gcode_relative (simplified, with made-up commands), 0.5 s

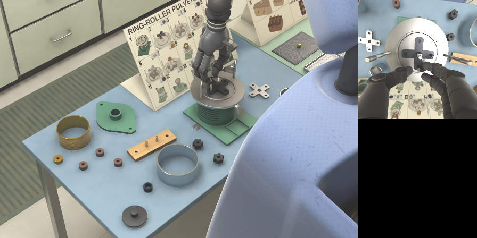R 756 -319 158, -3 8 -100, -14 99 8, 21, tips 0 -23 176, 15 22 178, -15 21 178. Base. Camera -312 582 1360, 57 -41 -71, -58 -82 1

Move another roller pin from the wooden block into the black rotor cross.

G91 G1 X5.6 Y15.2 Z27.4 A-0.3 B0.2 C1.5 S21.5
